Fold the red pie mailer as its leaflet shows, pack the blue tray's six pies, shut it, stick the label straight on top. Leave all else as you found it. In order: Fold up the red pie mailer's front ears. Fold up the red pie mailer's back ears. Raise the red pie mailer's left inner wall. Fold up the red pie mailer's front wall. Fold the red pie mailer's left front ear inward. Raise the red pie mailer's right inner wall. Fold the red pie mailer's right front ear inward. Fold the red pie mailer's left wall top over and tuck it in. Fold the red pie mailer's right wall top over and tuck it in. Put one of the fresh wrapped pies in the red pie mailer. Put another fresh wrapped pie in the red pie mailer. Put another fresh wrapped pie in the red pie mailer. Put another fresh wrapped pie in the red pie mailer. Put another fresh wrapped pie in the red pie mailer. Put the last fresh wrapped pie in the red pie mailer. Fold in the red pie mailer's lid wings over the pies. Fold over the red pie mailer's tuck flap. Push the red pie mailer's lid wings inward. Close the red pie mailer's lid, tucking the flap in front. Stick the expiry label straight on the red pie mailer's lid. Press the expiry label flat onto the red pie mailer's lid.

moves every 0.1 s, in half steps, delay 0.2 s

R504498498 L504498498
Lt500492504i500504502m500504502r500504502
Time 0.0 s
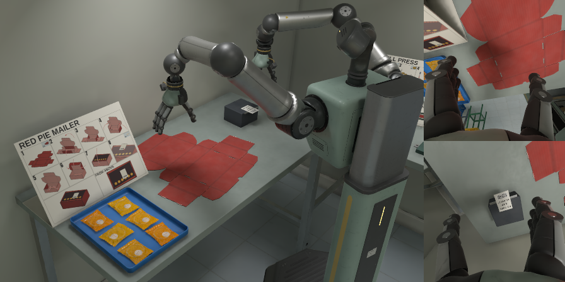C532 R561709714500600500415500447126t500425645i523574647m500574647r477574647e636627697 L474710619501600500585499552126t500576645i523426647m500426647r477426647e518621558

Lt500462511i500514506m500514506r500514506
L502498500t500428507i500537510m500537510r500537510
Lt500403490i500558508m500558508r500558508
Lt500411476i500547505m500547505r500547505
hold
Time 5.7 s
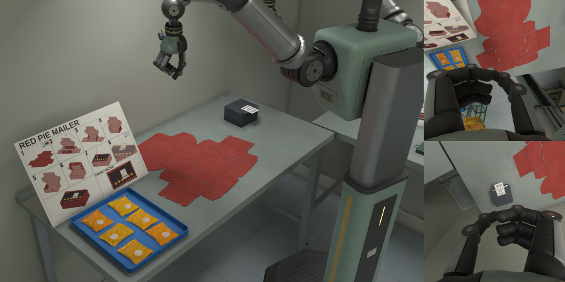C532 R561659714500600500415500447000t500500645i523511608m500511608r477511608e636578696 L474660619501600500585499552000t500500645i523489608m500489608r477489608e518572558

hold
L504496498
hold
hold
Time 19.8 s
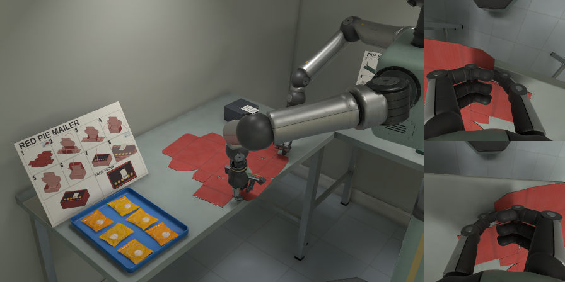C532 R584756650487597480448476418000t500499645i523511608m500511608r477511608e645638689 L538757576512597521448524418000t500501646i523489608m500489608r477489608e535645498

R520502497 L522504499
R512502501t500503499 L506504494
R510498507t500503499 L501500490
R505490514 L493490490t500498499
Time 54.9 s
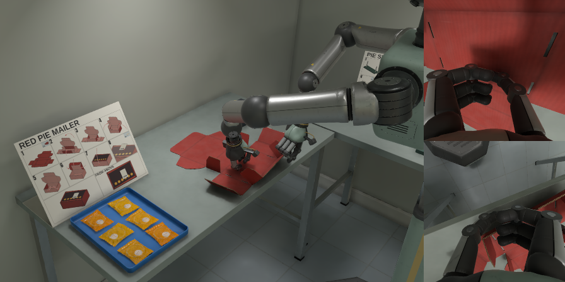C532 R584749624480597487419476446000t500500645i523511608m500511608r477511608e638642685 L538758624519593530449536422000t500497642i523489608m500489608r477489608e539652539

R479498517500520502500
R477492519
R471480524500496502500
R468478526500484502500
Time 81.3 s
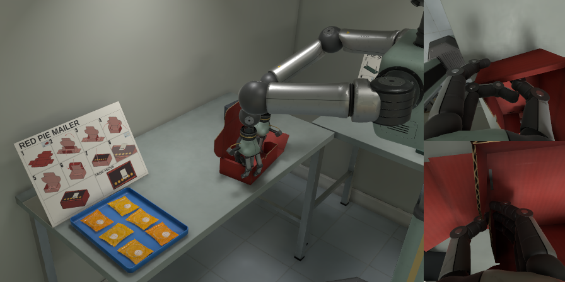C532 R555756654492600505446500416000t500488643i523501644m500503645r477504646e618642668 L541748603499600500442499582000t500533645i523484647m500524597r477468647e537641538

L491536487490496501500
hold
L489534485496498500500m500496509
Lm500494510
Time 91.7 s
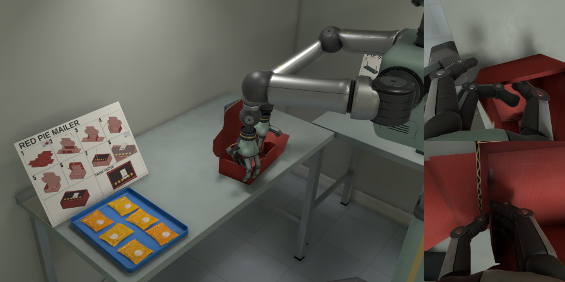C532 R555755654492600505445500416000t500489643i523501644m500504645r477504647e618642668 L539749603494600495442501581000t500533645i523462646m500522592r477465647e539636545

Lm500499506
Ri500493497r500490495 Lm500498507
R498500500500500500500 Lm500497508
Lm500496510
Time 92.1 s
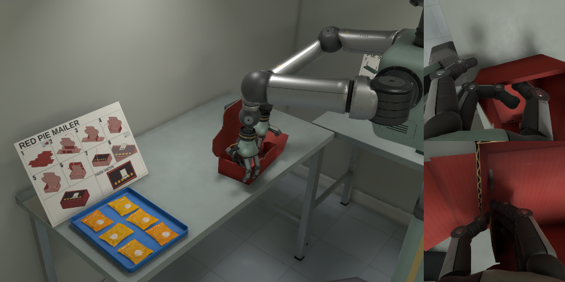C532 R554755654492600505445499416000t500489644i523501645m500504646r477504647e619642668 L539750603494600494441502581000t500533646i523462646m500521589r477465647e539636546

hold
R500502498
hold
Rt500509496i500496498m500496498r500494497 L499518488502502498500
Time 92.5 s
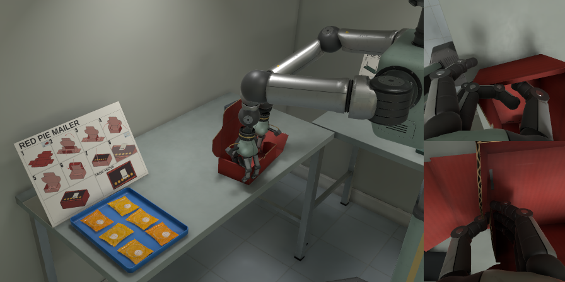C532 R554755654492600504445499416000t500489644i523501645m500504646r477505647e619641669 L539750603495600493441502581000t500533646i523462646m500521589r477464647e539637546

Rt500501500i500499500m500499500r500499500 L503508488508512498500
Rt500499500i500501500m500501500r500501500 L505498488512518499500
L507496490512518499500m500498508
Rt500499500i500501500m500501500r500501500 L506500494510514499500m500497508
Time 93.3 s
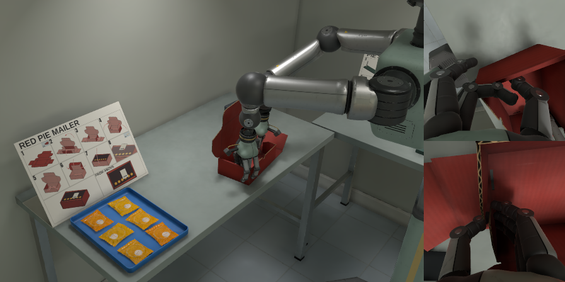C532 R554755654492600505445499416002t500486644i523503645m500506646r477507647e619641669 L539749603495600503453495588000t500532646i523462646m500521594r477466647e536634539

R504434502t500486501i500517502m500516502r500516500
R504408504498498496500t500487500i500514501m500514501r500514500
R512404507498490494500t500489500i500511500m500512500r500510500
R522426509496476494500t500493500
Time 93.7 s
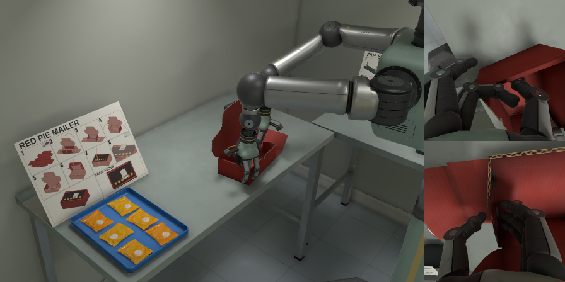C532 R555746655492600505446500416029t500474645i523521646m500521647r477522646e620637671 L539749602495600504453494588000t500532646i523462646m500521592r477467647e536635538

R527460512496458496500t500497500e521456521
R535488516496444496500t500501500i500502500
R537496516496438496500r500501500
R539498516496438496500
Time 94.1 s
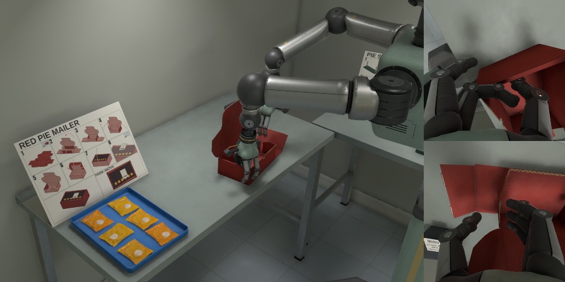C532 R560733657495600502467500406046t500466645i523530646m500530647r477530646e624625676 L539749602495600504453494588000t500532646i523462646m500521592r477467647e536635538

R537498516496438498500
R539498516496438498500
R539498516498438496500
R539498514498438496500e519494513
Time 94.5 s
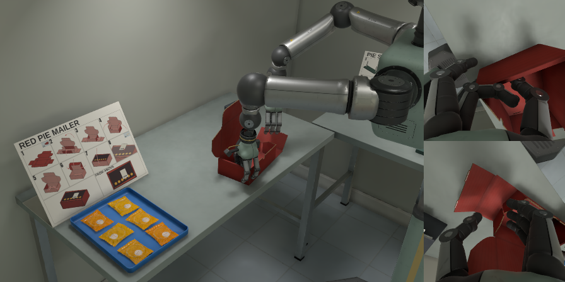C532 R569732660498600498513498401045t500468645i523530646m500531647r477530646e630621680 L539749602495600504453494588000t500532646i523462646m500521592r477467647e536635538

R539498516496438496500e525498517
R537498516496438498500e523504515 L502520496498502500500
R535500516496438498500e517504511
R535504518496440496500e521512515
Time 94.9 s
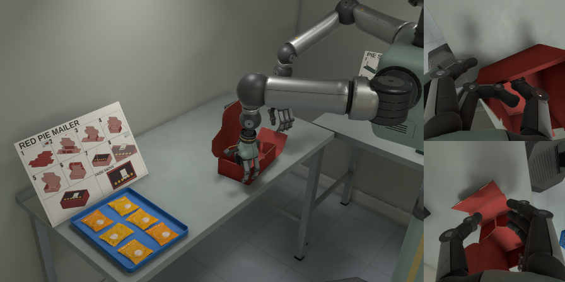C532 R577732664502600496556495417045t500468645i523530646m500531647r477530646e635619684 L539749602495600504453494588000t500532646i523462646m500521592r477467647e536635538

R537510520496444496500e514512509
R542530532494456492500e512528509
R547556551491480485500e509552511
R543562553491496485500e508562508
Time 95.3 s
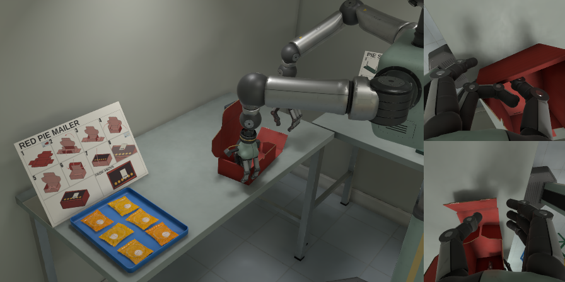C532 R584733668506600495583492445045t500468645i523530646m500531647r477530646e640620687 L539749602495600504454494588000t500532646i523462646m500521592r477467647e536635538

R522534529494500492500
Lm500498507
Lm500498508
Lm500497509
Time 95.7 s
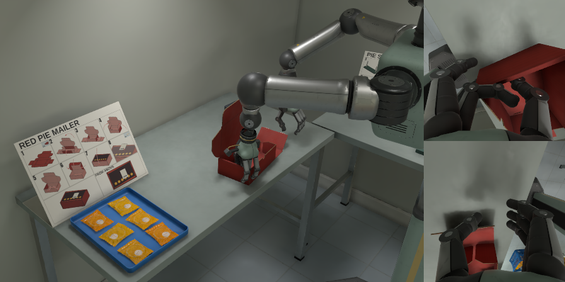C532 R592743677515598490587482453045t500468645i523530646m500531647r477530646e642630688 L539749602495600504454494588000t500532646i523462646m500521592r477467647e536635538

Lm500496510
L502520498
hold
R498498498
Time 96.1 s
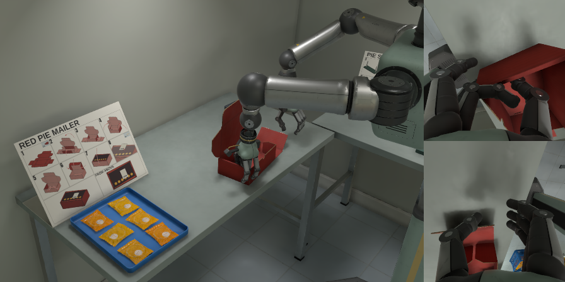C532 R592743677515598490587482453045t500468645i523530646m500531647r477530646e642629688 L539749602495600504454494588000t500532646i523462646m500521591r477468647e536635538

hold
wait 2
Ri500492501m500493501
Rm500486497
Ri500492500m500486496
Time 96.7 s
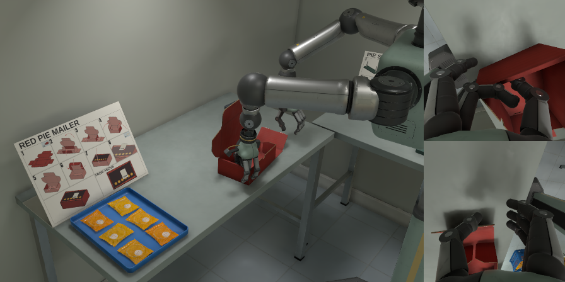C532 R592743677515598490587482453045t500468645i523530646m500530647r477530646e642629688 L539749602495600504454494588000t500532646i523462646m500521591r477467647e536635538

Ri500491499m500486496
Rm500487495
Rm500487495
Rm500487494
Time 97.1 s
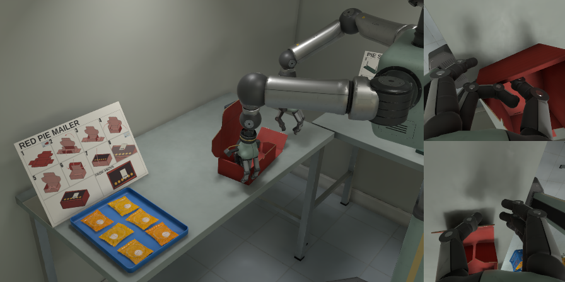C532 R592743677515598490587482453029t500468645i523520647m500515643r477530646e642629688 L539749602495600504454494588000t500532646i523462646m500521591r477467647e536635538

Rm500488493
Rm500488493
Rm500489492
Rm500489492
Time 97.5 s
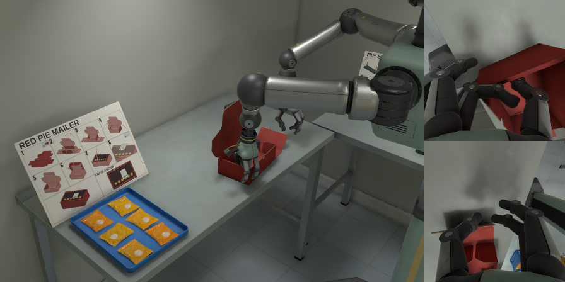C532 R592743677515598490587482453014t500468645i523517646m500500636r477530646e642629688 L539749602495600504454494588000t500532646i523462646m500521591r477467647e536635538

Rm500490491
R498504500m500490491
R492530502494500492500m500491490
R484554499489496487500m500493491
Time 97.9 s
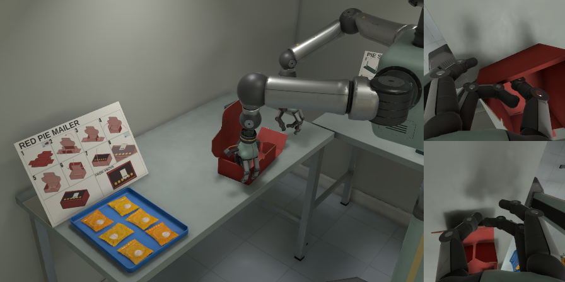C532 R592743677515598490587482453002t500468645i523517646m500487626r477530646e642629688 L539749602495600504454494588000t500532646i523462646m500521591r477467647e536635538

R477552483486496501500m500496493
R474536466485496519500m500498494
R476520461480500527500m500499495
R478512461475502525500m500499495
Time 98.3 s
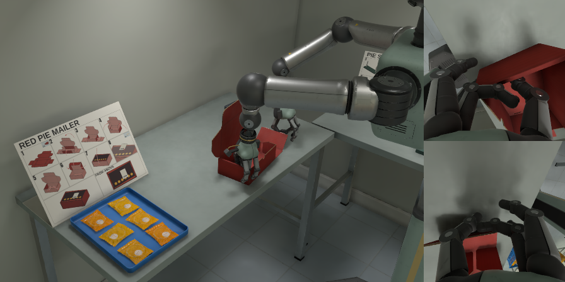C532 R588752674517597482587477457000t500468645i523517646m500480616r477530646e635636684 L539749602495600504454494588000t500532646i523462646m500521591r477467647e536635538

R480508467479502517500m500499495
R484504473489500509500m500499495
R489500479498500508500m500499495
R495496488504502508500m500500495
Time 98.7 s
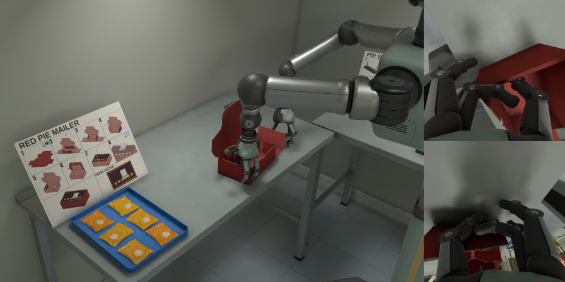C532 R584754667503595469590484459000t500469645i523517646m500479611r477530646e642641688 L539749602495600504454494588000t500532646i523462646m500521591r477467647e536635538

R498492494510504509500m500500495
R498488494513506513500t500499500m500500496
R499486490517506519500
R497484488519506521500
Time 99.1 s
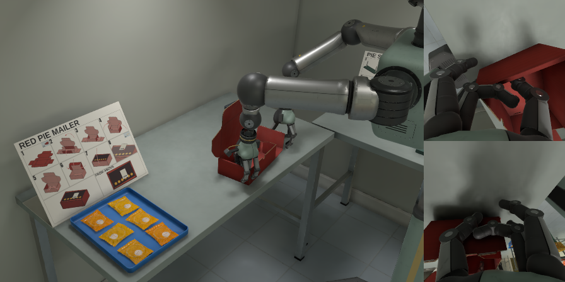C532 R582754664495596472590492457000t500469645i523517646m500478604r477530646e646641690 L539749602495600504454494588000t500532646i523462646m500521591r477467647e536635538

R495482486521506519500
R495482484523506519500e516490507
R493480478525506519500e508488504 Lm500499506
R491480473527508522500 Lm500498507
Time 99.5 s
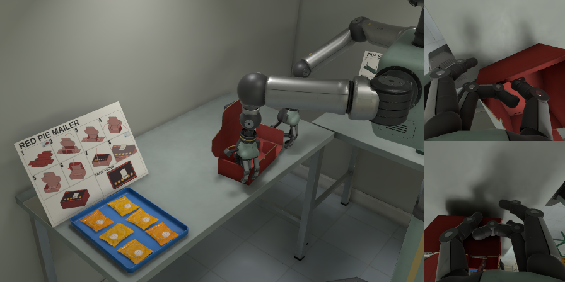C532 R581750663480597487587512453000t500468645i523517646m500478603r477530646e654639693 L539749602495600504454494588000t500532646i523462646m500521591r477466647e536635538

R491484473525508517500 Lm500498508
R493488476521506513500 Lm500496509
R493490480520504509500 Lm500496510
R493492480520506509500
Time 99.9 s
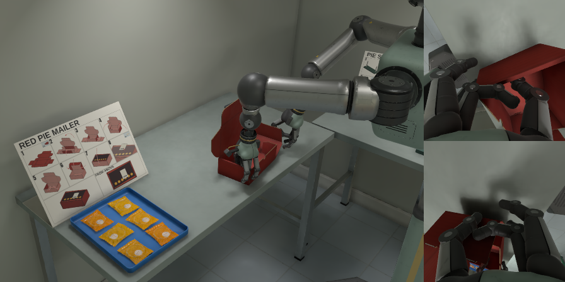C532 R580746658466594507581533451000t500467645i523517646m500478603r477530646e654638694 L539750602495600504454494588000t500532646i523462646m500521590r477466647e536635538

R490490471522506507500
R486488463524504507500
R480488461518502505500
R480490465
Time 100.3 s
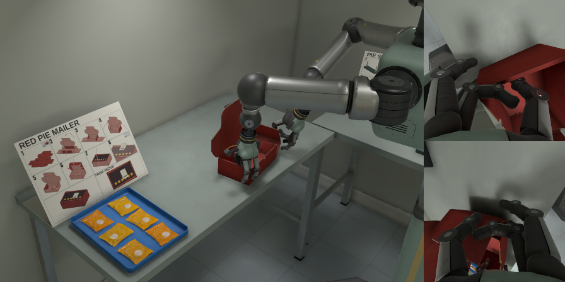C532 R578743653460589522576546454000t500467645i523517646m500478603r477530646e647639690 L539750602495600503454495588000t500532646i523462646m500520590r477466647e536635538

R487494479
hold
hold
hold
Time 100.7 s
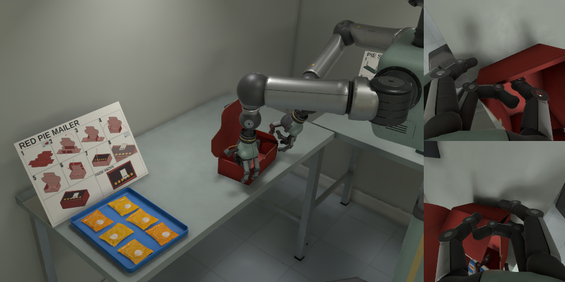C532 R574741648458587527575550456000t500467645i523517646m500478603r477530646e637640685 L539750602495600504454494588000t500532646i523462646m500520590r477466647e536635539

R492498496504490496500
R482494493506482494500
R478492493508482494500
R480492493508482494500e479484489
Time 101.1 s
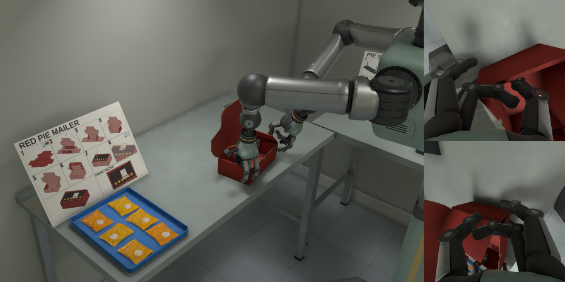C532 R573741647459587527578549461000t500467645i523517646m500478603r477530646e636640684 L539750602495600504454494588000t500532646i523462646m500520590r477466647e536635538

R485494489508480492500
R487494489510478493500
R491496489510480495500r500498500
R491498489508480492500
